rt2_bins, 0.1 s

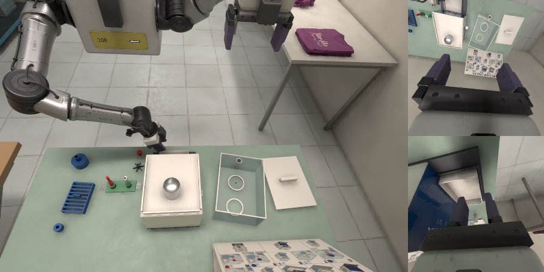R 389 153 106, 1 33 -94, -100 1 -1, 35. L 477 391 637, 0 0 -100, 0 100 0, 94. Base. Camera 894 244 877, -58 10 -81, 6 99 8

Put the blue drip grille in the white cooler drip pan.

0 134 113 136 126 129 127 159 128 128 128 128 128 128 0 128 128 128
